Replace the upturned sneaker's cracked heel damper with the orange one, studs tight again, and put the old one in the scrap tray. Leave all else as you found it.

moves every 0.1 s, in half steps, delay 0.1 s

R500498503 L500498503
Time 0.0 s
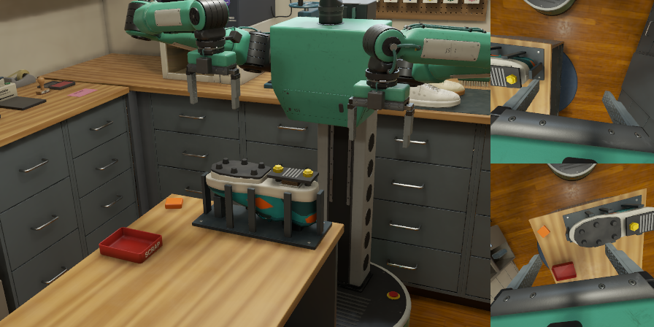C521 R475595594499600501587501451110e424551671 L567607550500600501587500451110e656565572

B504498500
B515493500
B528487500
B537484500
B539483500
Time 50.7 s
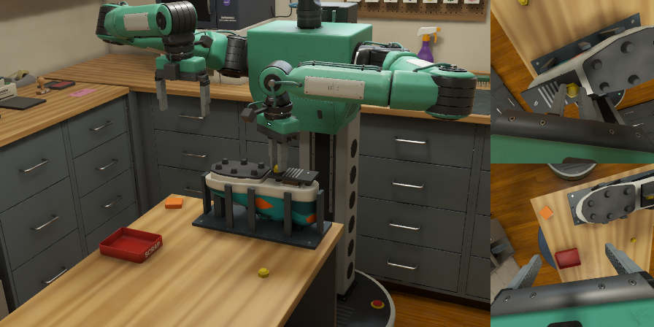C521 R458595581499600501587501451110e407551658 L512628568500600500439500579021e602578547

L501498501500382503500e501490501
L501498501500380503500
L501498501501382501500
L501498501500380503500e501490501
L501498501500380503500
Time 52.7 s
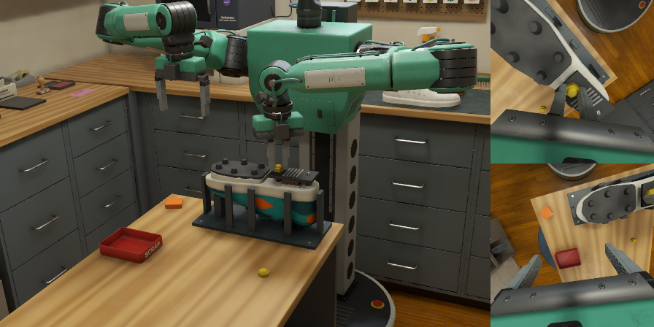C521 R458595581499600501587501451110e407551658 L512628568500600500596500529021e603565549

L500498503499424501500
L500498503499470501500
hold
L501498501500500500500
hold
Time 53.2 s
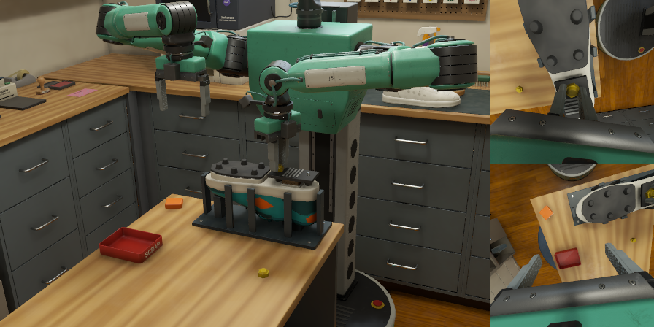C521 R458595581499600501587501451110e407551658 L512628568500600500573500568021e603563549

L501498501500500500511
hold
hold
hold
L500500503500506500500e497496500
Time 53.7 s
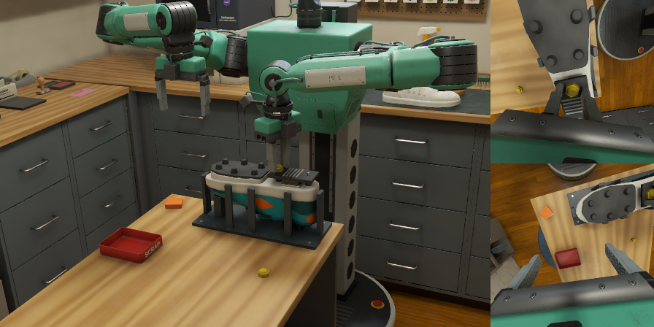C521 R458595581499600501587501451110e407551658 L512628568500600500573500568032e603563549

L500500503500544500500e499502499
L500498503500588500500
L501498501499614499500
L501498501499618499500e498516496
L500498503500618500500
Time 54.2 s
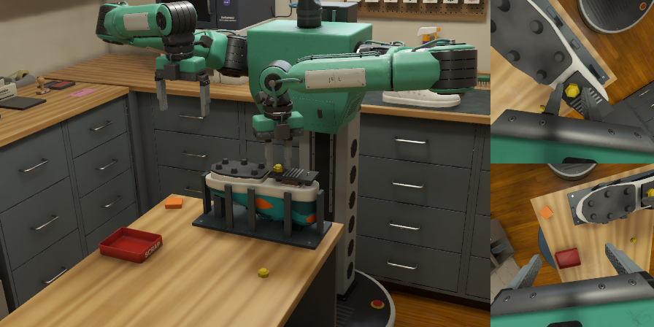C521 R458595581499600501587501451110e407551658 L512628568500600500600500510032e603565549

L500498503500618500500
L501500501499618499500e497514497
L501498501499620499500
L500498503499620499500
L500498503499620499500e497514497
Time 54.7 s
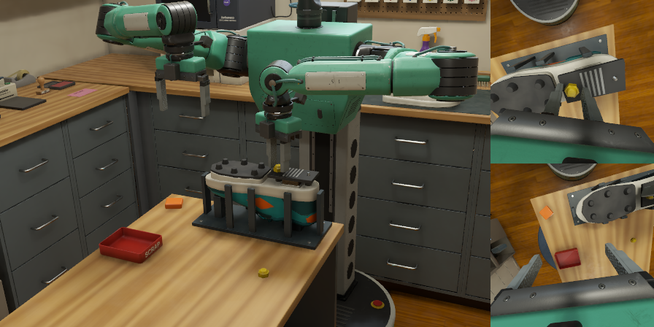C521 R458595581499600501587501451110e407551658 L512628568500600500555500417032e603569548

L500498503499620499500
L500498503499620499500e497512497
L501500501500618497500
L501498501500618497500e497512497
L499498501500620500500
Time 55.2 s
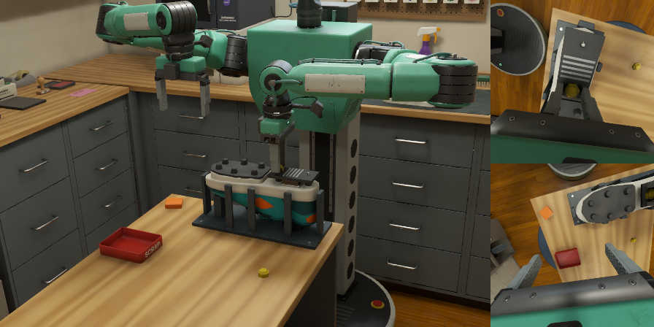C521 R458595581499600501587501451110e407551658 L512628568500600500452500412032e603572548

L500498503500620500500e499510499
L501500501499620499500
L501498501499620499500
L500498503500620500500e499510499
L500498503500618500500
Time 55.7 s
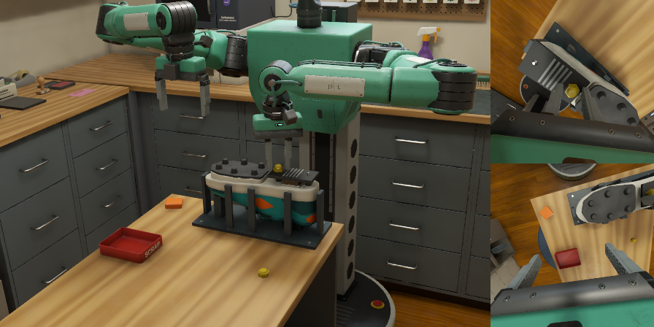C521 R458595581499600501587501451110e407551658 L512628568500600500400500503032e603576547

L500498503499618499500
L500500503499620499500e496508499
L501500501499620499500
L501498501500614500500
L500498503500576500500
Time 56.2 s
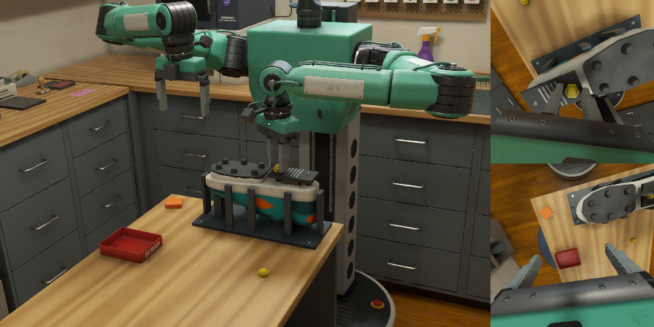C521 R458595581499600501587501451110e407551658 L512628568500600500456500590032e602577547

hold
hold
L501498501500500500500
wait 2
L500498503500500500468
hold
